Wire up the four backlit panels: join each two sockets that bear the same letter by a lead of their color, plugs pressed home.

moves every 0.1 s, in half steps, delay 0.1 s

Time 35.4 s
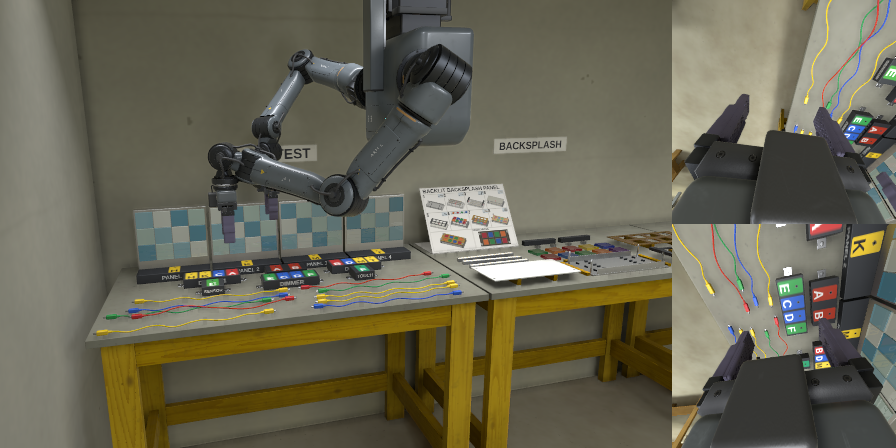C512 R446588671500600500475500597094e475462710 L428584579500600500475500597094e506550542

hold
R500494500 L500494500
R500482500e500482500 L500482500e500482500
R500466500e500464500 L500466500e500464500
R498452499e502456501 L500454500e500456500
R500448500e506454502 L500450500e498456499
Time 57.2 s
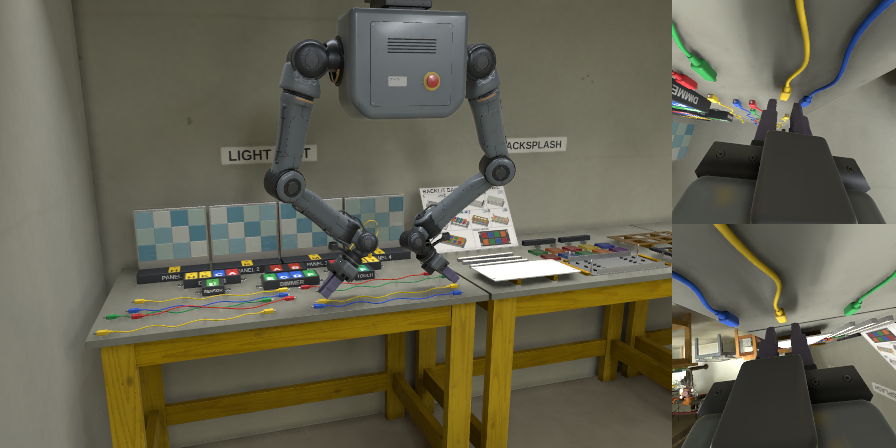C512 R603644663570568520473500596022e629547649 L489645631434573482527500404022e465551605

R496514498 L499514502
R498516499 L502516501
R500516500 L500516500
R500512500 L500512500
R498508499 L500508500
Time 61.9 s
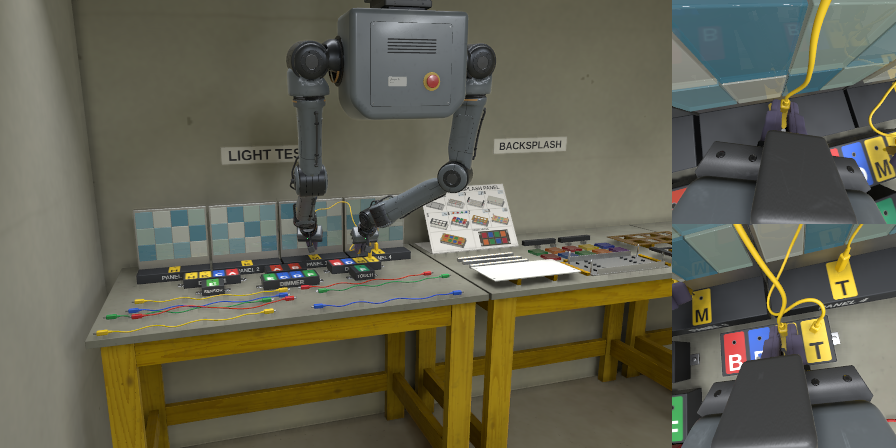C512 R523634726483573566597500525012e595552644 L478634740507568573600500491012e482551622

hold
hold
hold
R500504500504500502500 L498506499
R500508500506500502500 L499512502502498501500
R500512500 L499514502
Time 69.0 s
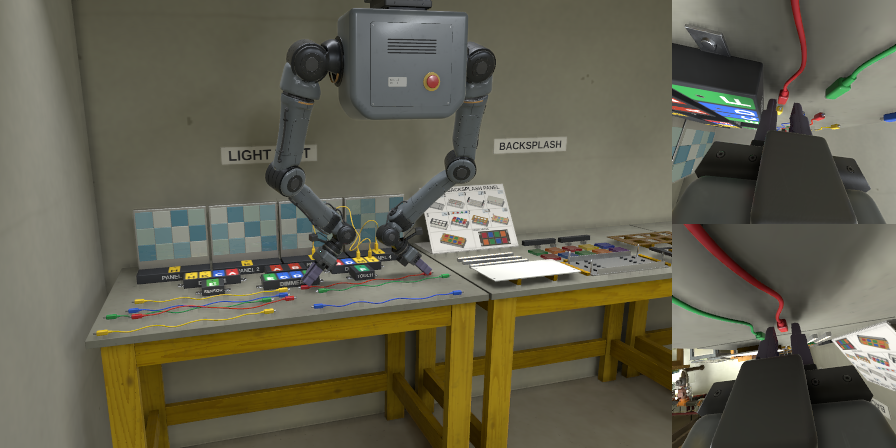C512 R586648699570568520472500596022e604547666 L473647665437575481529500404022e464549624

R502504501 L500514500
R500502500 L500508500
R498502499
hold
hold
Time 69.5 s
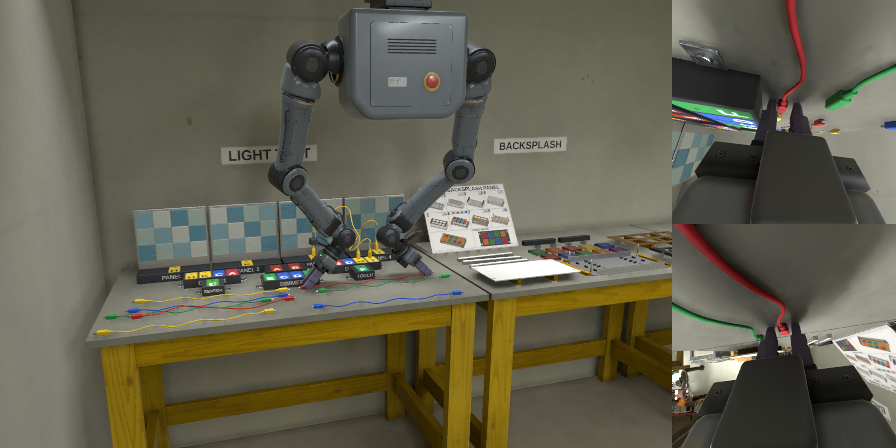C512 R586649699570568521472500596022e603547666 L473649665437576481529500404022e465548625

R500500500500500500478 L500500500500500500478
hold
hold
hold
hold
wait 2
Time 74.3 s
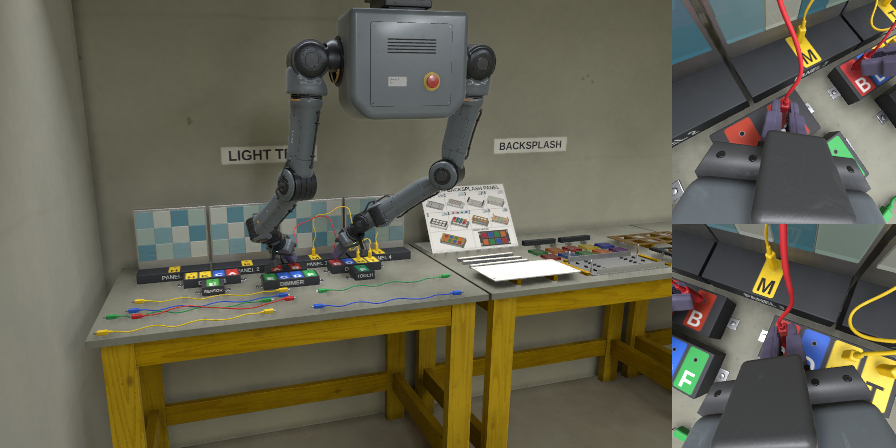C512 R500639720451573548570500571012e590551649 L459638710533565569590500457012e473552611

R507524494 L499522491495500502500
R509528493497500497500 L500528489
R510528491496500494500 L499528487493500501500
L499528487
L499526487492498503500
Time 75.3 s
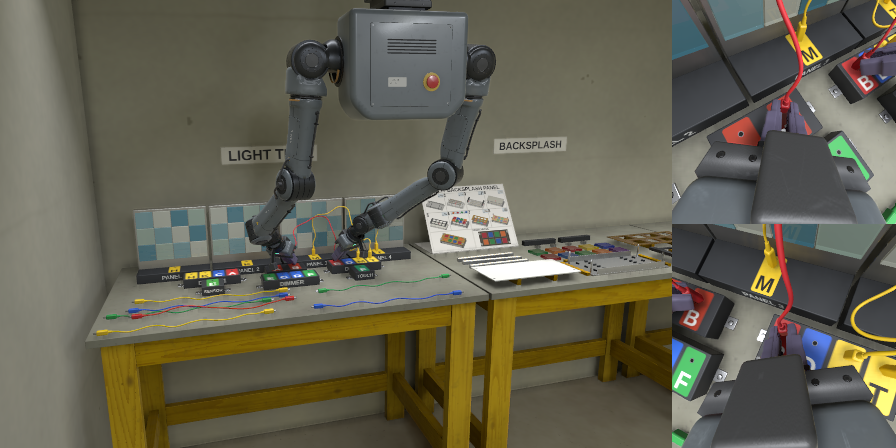C512 R500640720451573548571500571012e589551649 L459640710533565568590500457012e472552611

hold
hold
L500500500
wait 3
R500498500500500500510 L500500500500500500510
hold
hold
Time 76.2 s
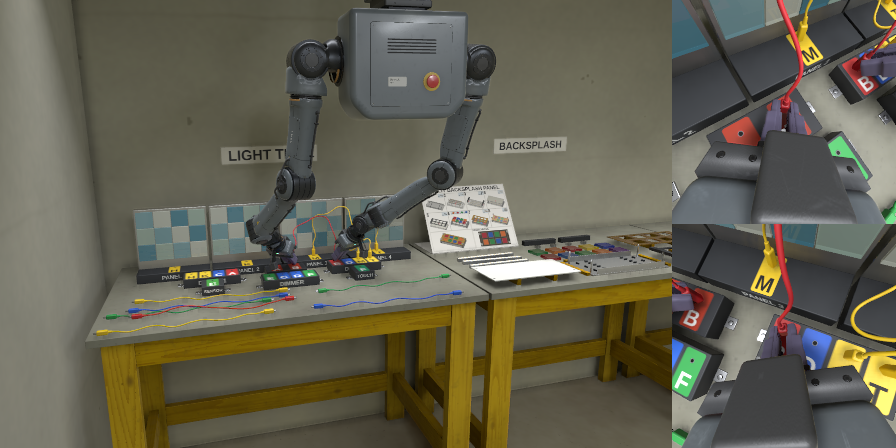C512 R500640720452573548571500571012e588551650 L459640710532565568591499458012e472552612

hold
hold
hold
R503498497 L499498497
R507490494 L497488492
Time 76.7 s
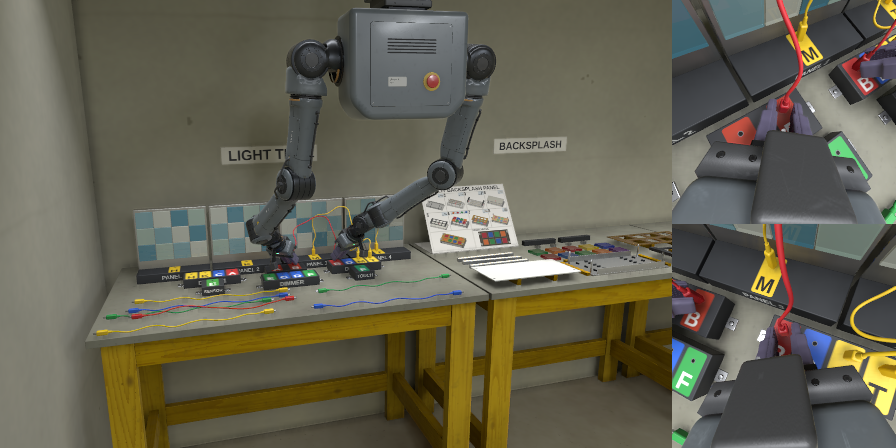C512 R500639720452573548571500571022e589551649 L459639710533565568591499458022e472552611

R517480485497500497500 L495476481497502503500
R530470474491498490500 L497466466489504506500
R545464464485492483500 L499462456481506509500
R559464457478484476500 L504466448470512516500
R570472451472478469500 L510472439464520520500
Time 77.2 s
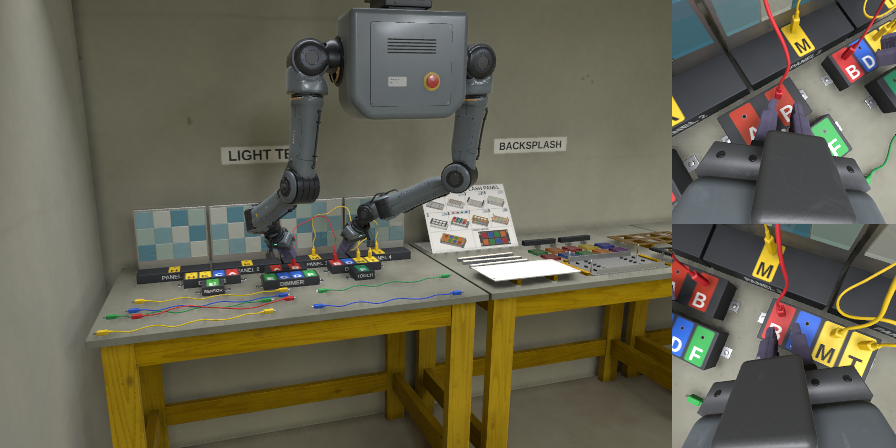C512 R510631712459584537566500575022e602553644 L459630700530577556588500453022e476553600

R577480445471474466500 L515480433462526523500e498500473
R586488438474470463500 L520490426463528526500
R595496433477470462500 L525498419465528527500
R600504431477470460500 L527504414464528529500
R602510425478470459500 L532510412466528529500
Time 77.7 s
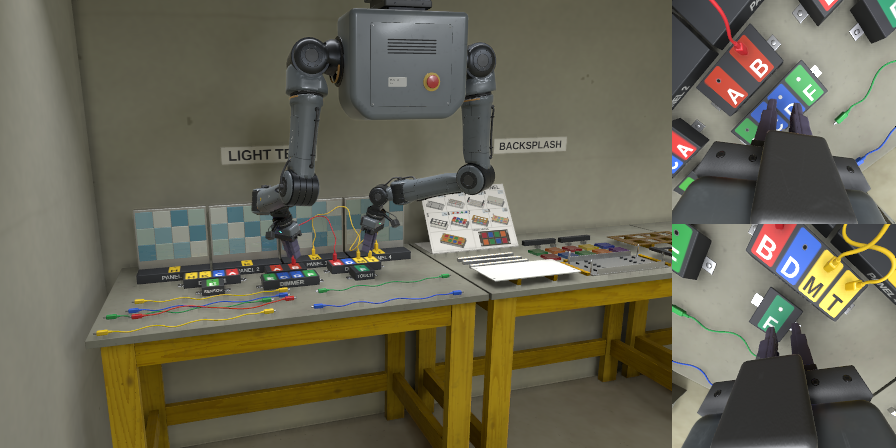C512 R532628697482598510546499589022e610553639 L464628681520595523575500434022e476552593

R607514423481470457500 L535514410469528533500
R609520419483470456500 L535518409471528534500
R610524417488470456500 L536522407473526534500
R610526417490470457500 L538526408475526535500
R609528419492470456500 L539528406477528536500
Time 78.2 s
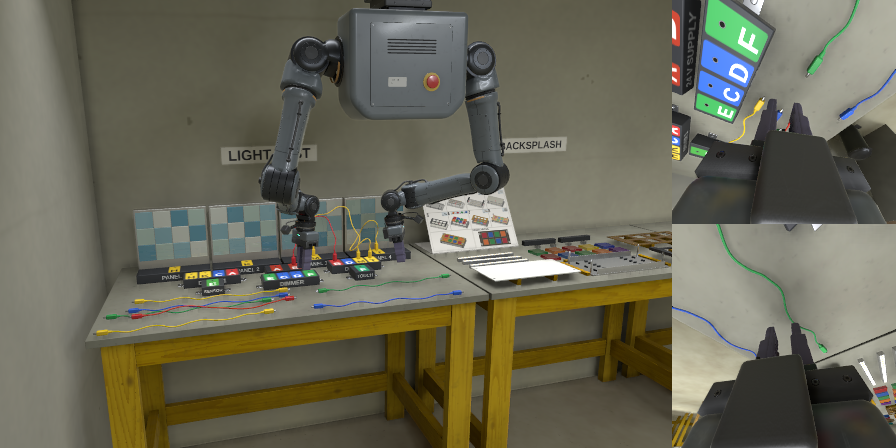C512 R565633673526597496516499599022e622551632 L475633653486599491553500415022e459547580

R603528423494472456500 L537530409481528535500
R599530428496472457500 L535532410481526535500
R597530427500472459500 L533532410483526536500
R591530431502474460500 L532530416485526537500
R574526442502478464500 L524526432489522532500
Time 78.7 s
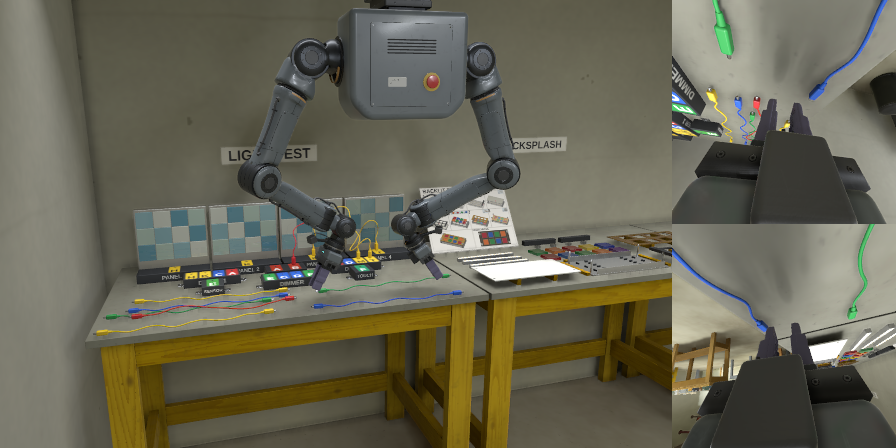C512 R590640655559581506491500600022e631549637 L483640631452586484533500405022e449545592

R554520457502482473500 L516518450492518525500
R535512473502488484500 L511512468496510516500
R519506486501494492500 L508508480497506507500
hold
hold
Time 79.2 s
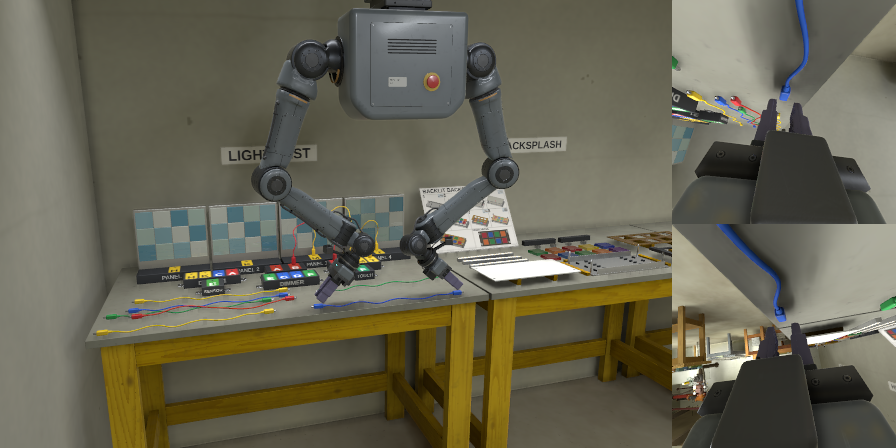C512 R602644646571568516478500598022e629549641 L486644621436575486521500402022e456549600

R500500500
hold
hold
R498502499
R496504498 L499504502
R496510498 L499510502
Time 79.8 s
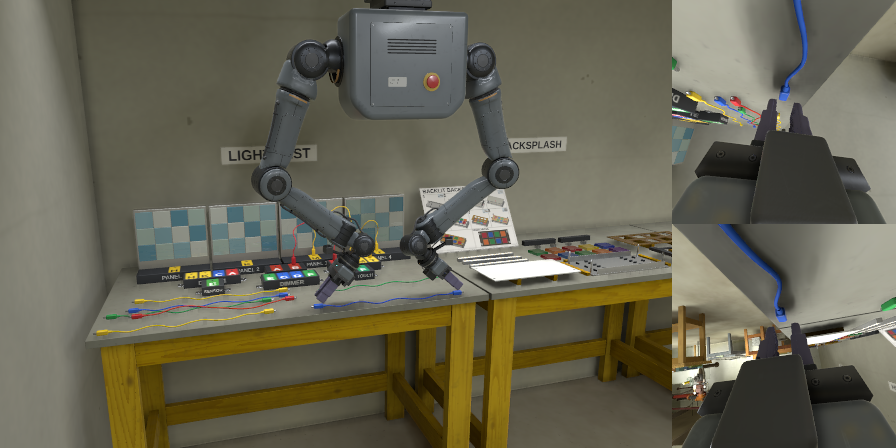C512 R601644646571568516478500598022e629549641 L486645621436576486521500402022e456549600

R497516501 L498514504
R497518501500502500500 L499516502
R497516501 L502516501
R500512500 L501512498
R501508498 L500508500
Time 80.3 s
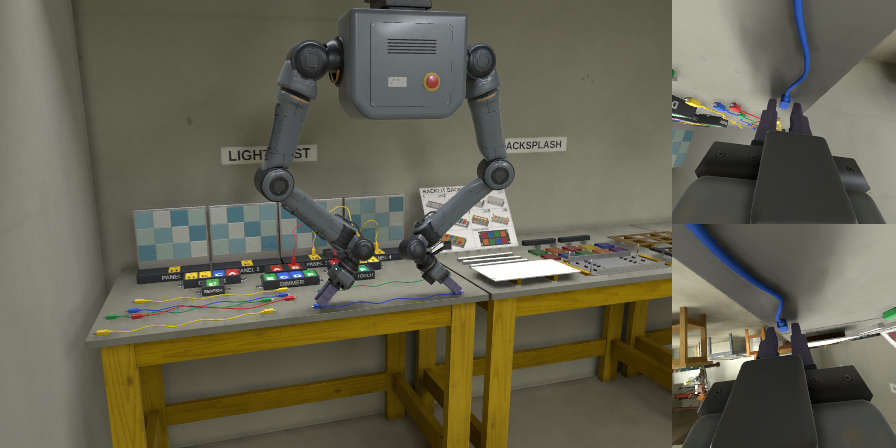C512 R601648646572568515479500598022e625550642 L486648621436576486521500402022e458550602

hold
hold
R499500502500500500478 L502500501500500500478
hold
R500500500 L500500500
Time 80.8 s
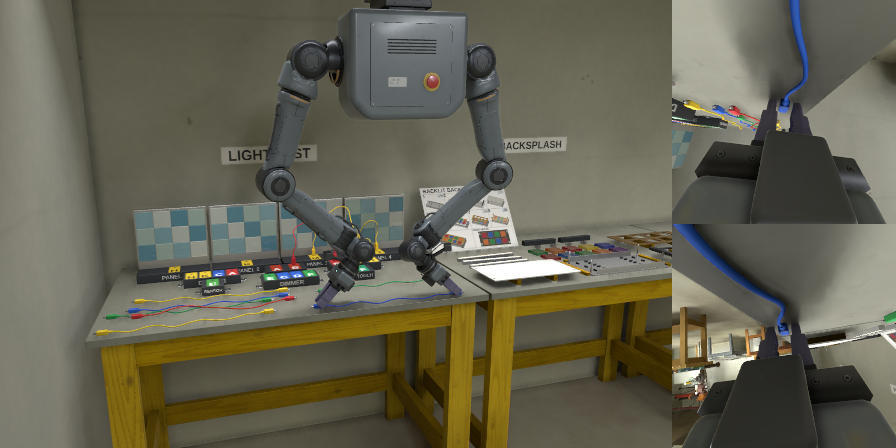C512 R601649646572568515479500598022e625550642 L486649621436576486521500402022e458550603

hold
hold
hold
hold
hold
R495494502501502503500 L498494504501498498500
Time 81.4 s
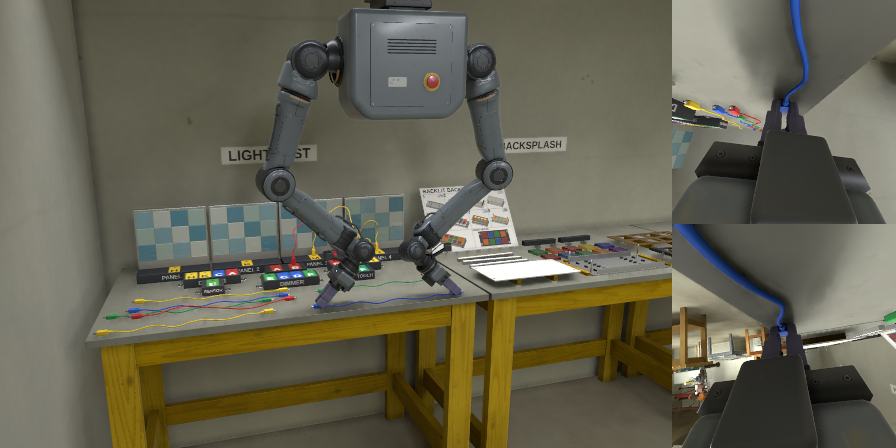C512 R601649646572568515479500598012e625550642 L486649621436576486521500402012e458550603

R488488508500506506500 L497488507502496494500
R476476516497512514500 L495476513503492486500
R464464524496520520500 L492466518506488481500
R448454537498526527500 L488454530511486474500
R435448549500530532500 L486446540517484470500
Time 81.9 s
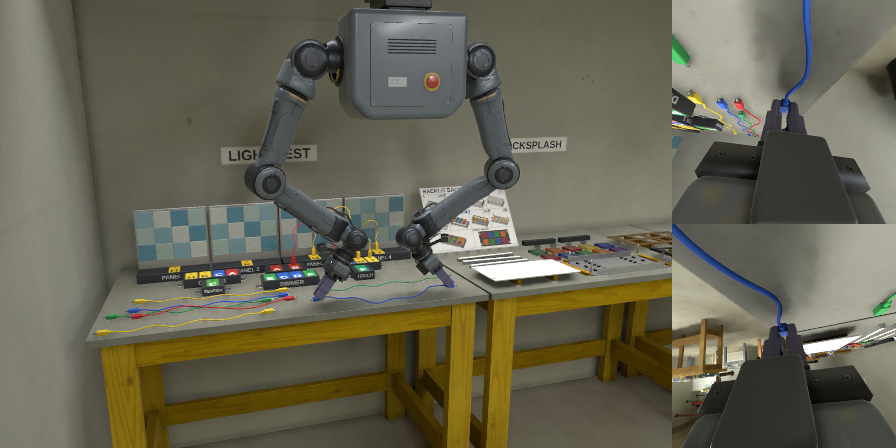C512 R594642650563577505491501600012e630549639 L485643625447583485528500404012e452547597

R426444558503532536500 L480444548519482469500
R423444566504534538500 L479444550521482470500
R424448570506534537500 L480448554525482471500
R418452572509534536500 L478450558527480470500
R415456575513534536500 L475454561527480472500
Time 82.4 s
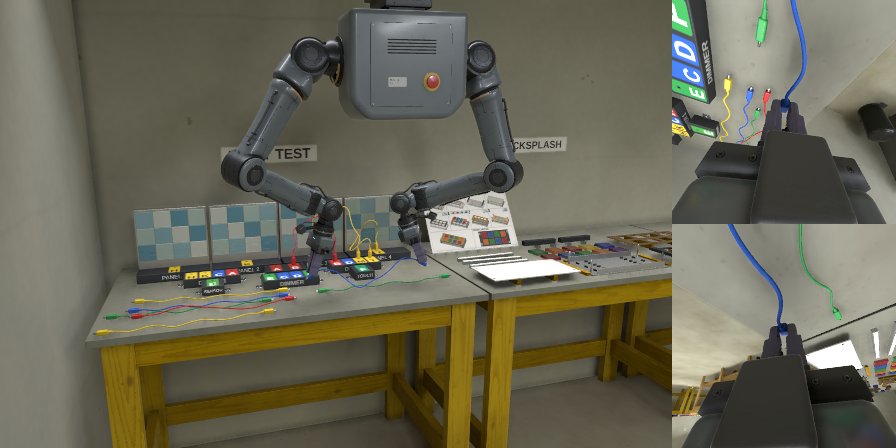C512 R573627668532594492523501597012e627550625 L480628639476597497546509412012e441538580

R415460575514534534500 L475460561527480472500e510486454
R416464578516534535500 L476464564527478472500e516494466
R414468577519534534500 L473468565525478471500
R418474574521534533500 L476476559523478471500
R418480574524534531500 L476480559523478471500
